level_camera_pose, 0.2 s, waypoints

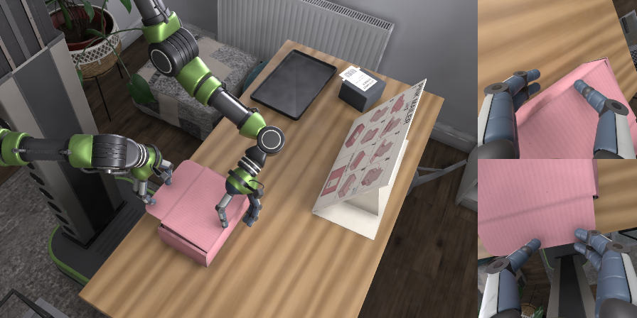R -188 983 624, 17 98 -7, -62 5 -78, 52, tips 0 -35 145, 12 34 147, -12 34 147. L 26 1017 549, -9 83 -55, -88 -33 -35, 52, tips 0 35 145, 12 -34 147, -12 -34 147. Base. Camera 1900, 3 80 60, 100 -3 0
R453746406517598493438505422052t500500500i500500500m500500500 L507754387491583445412467465052t500500500i500500500m500500500 B500500500

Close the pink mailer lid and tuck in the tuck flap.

Rm500501500 L507757387
